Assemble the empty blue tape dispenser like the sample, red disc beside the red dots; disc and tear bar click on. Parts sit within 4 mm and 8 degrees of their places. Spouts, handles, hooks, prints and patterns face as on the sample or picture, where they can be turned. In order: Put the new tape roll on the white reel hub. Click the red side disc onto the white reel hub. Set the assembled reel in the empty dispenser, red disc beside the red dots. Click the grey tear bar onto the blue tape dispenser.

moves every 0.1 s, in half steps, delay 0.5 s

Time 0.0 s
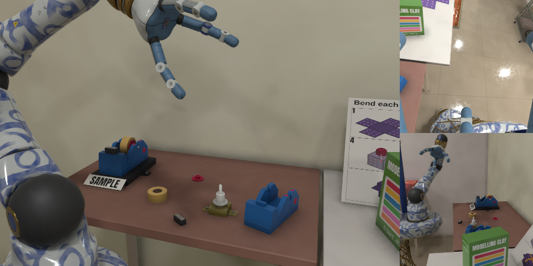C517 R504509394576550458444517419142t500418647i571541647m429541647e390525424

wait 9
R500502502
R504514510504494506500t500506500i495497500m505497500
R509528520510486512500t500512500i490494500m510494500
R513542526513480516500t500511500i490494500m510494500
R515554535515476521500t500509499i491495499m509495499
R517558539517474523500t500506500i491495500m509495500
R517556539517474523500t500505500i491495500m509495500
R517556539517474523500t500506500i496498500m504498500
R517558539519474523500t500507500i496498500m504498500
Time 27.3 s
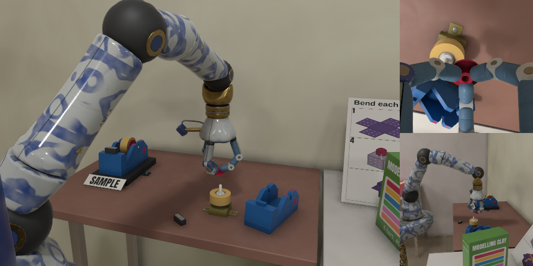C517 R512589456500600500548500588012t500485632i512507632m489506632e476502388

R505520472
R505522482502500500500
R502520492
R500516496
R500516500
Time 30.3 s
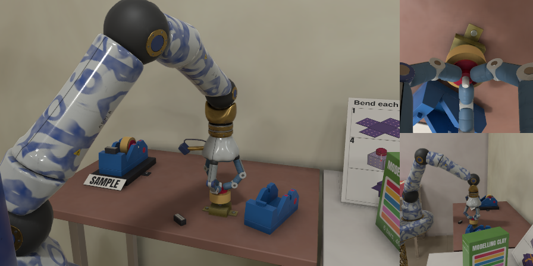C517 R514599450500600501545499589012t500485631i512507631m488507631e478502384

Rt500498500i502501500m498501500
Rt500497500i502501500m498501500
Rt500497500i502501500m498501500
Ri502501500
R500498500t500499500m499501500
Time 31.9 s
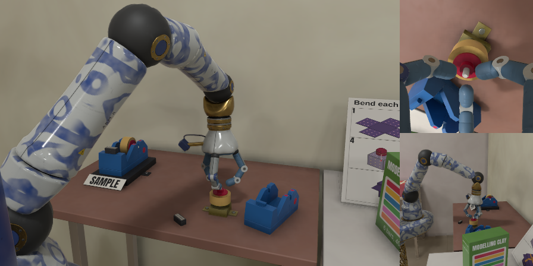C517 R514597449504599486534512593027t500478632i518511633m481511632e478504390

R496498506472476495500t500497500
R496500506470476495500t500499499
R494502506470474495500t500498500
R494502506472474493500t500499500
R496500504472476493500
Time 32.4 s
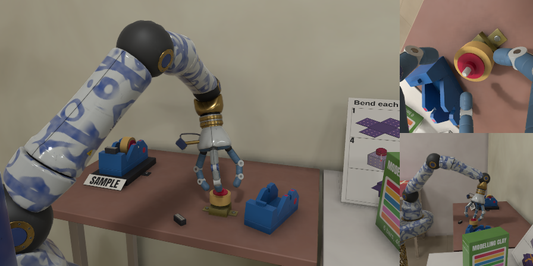C517 R513596449514591462512537592075t500454646i539523645m460523646e478510402

R496500506472476495500
R494502506472476495500
R494502506472476495500
R494502506472476495500
R494502506470476495500
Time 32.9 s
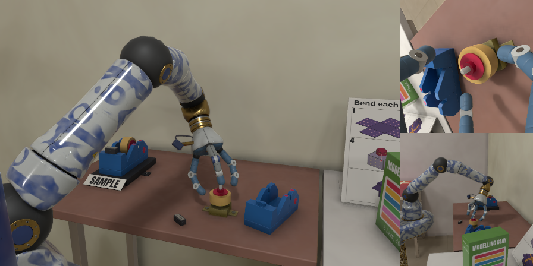C517 R512595450529578444493560580082t500451646i542525647m458524647e476516412

R494502506470476495500e473514529
R492502506472476495500
R492502506474476495500e463504525
R494502504478480495500e465502519
R494500502486486498500
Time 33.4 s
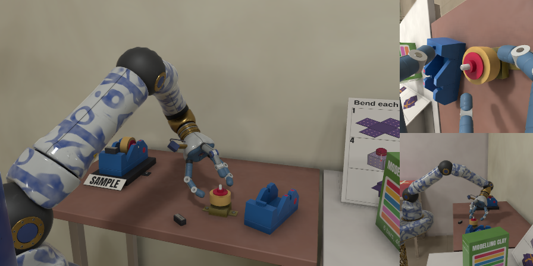C517 R511595452545561435481578560082t500451646i542525647m458524647e472522421

R498500500492494500500
hold
hold
hold
R512510486
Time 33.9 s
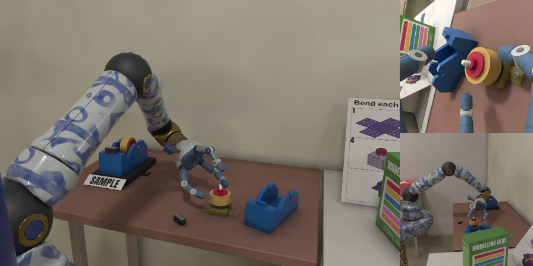C517 R510595453563540434474592530082t500451646i542525647m458524647e464524428

R523520475
R523518473
R519512479
R510506488
hold
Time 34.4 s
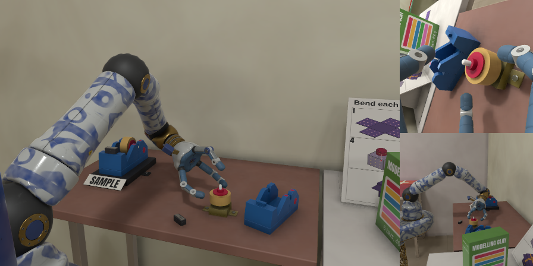C517 R510595453565537434473593526082t500451646i542525647m458524647e463525428

hold
Rt500503500i498498500m502499500
Rt500508497i493496496m507496496
Rt500512491i490494491m510494491
Rt500512489i490494489m510494489
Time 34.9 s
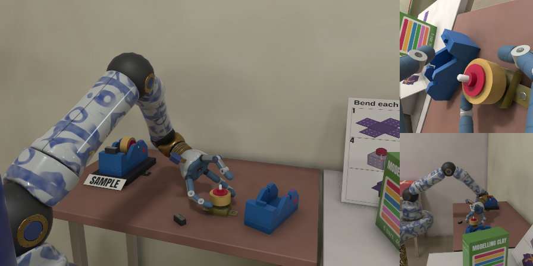C517 R515599447565537434474593526082t500451646i542525647m458524647e466524426

Rt500509492i497498498m503498498
Rt500505500i496498501m504498501
Rt500501505i493497502m507497502
hold
Rt500500501i493497498m507497498
Rt500501499
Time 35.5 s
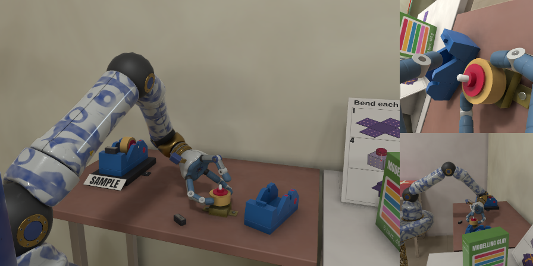C517 R515599447565537434473593526060t500463639i533519640m467519640e466524426

Rm507498497
hold
Ri493498498
hold
hold
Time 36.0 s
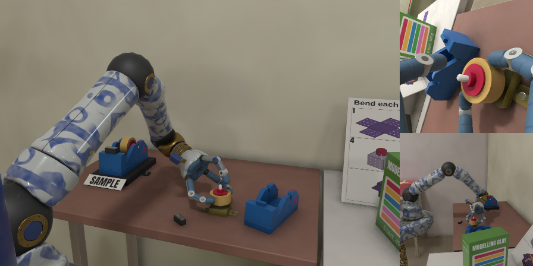C517 R515599447565537434473593526056t500466641i533517641m467517641e466524426

hold
hold
hold
hold
hold
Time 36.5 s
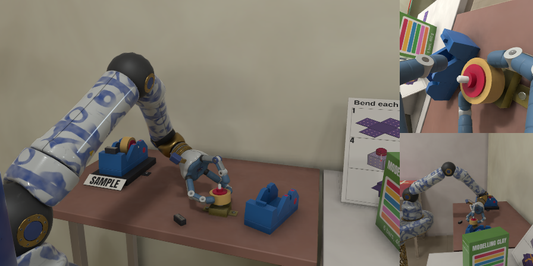C517 R515599447565537434473593526054t500468639i533516641m467516640e466524426

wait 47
R500484500
R500470500502500500500
R502470498506498504500
R506476496512496510500
R514478496519496517500
R522478499525494523500
R526480499527494525500
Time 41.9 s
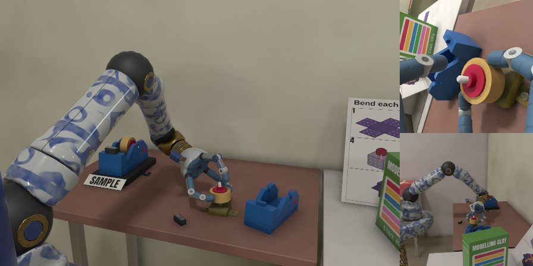C517 R515597448565538434473593527054t500467639i533516641m467516640e465523426

R526480499527494525500
R528482499529494525500e516464441
R530486499529494525500e518470441
R530488499527494525500e514476444
R530488501527494525500e514480448
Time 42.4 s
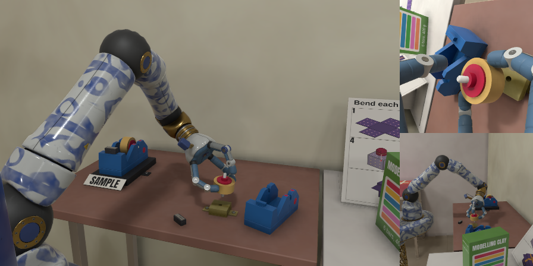C517 R518591447561557445459582540054t500468639i533516641m467516640e466513416

R530488501529494523500e516484449
R532492501529494523500
R530492501529492525500
R530494501529492527500
R532496501527494525500
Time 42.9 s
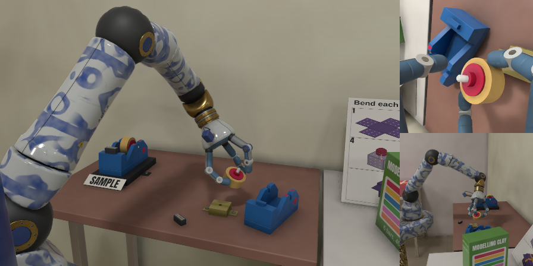C517 R525588448548580464442560555054t500468639i533516641m467516640e470504400

R532496503527494525500
R532496503529494525500
R532498501529494525500
R532502503529494525500
R532506505529494525500
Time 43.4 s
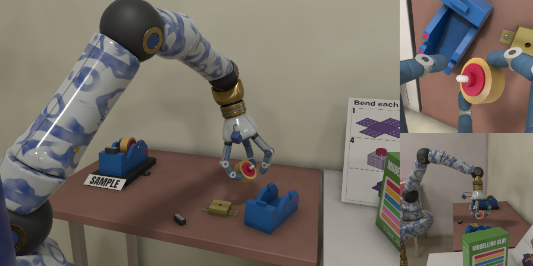C517 R534586449527596494426524563054t500468639i533516641m467516640e475502387

R530510505529494525500
R526512505527494523500
R518516503521494519500
R510516500516496513500
R502510500510498506500
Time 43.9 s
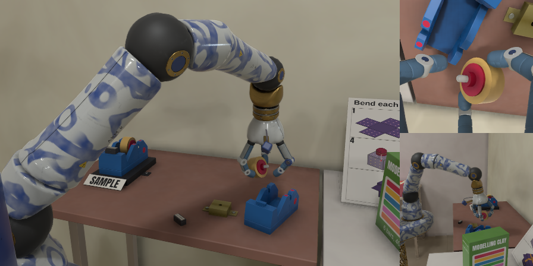C517 R542586451503598522421489561054t500468639i533516641m467516640e487508378

hold
hold
hold
hold
hold
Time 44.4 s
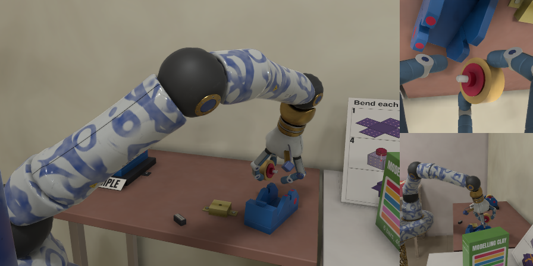C517 R547589452486590541422464552054t500468639i533516641m467516640e498519371

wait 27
R502500498
R510506488502500502500
R519512479502498506500
R525514473504498506500
R525518473506498506500
R521522477504498506500
R515526482504498504500
R508528490502500502500
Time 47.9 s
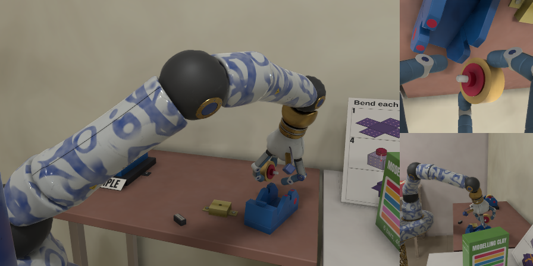C517 R547590452485590542422463551054t500468639i533516641m467516640e499520369

R504530496t500492504
R500534500
R496538500
R498526504
R498516500e508512494
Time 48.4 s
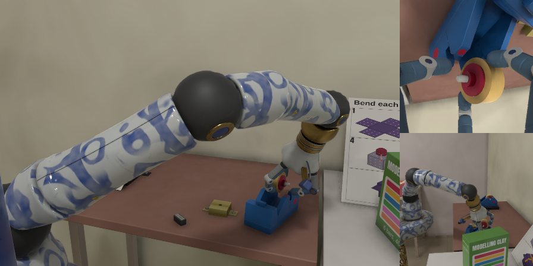C517 R553595445479587545423457548049t500475636i533516641m467516640e504527366

R500510500
Rt500501499
hold
hold
hold
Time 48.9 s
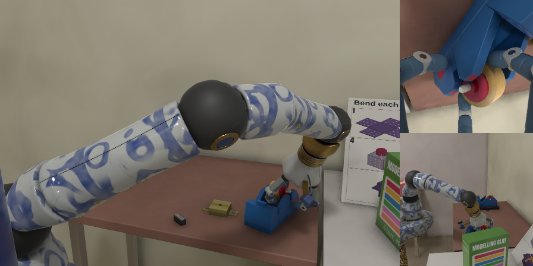C517 R554602445479587545424457548054t500467639i532516640m467516640e505530366

hold
hold
hold
hold
hold
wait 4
